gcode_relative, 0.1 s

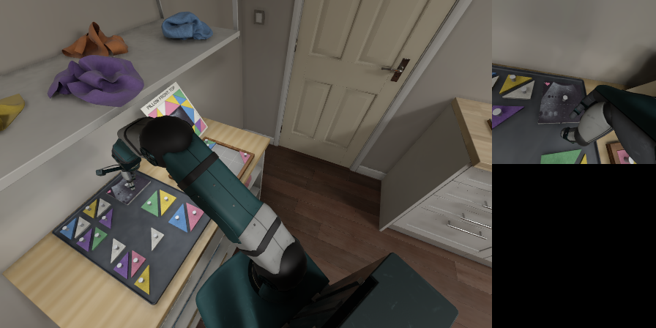R 652 259 95, -22 24 -95, 97 -5 -24, 11, tips 15 28 125, 15 66 126, 7 44 74. Base. Camera 4 129 769, 54 -37 -76, -56 -83 0

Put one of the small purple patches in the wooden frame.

G91 G1 X-6.8 Y27.3 Z-0.4 A0.5 B0.1 C1.5 S11.1
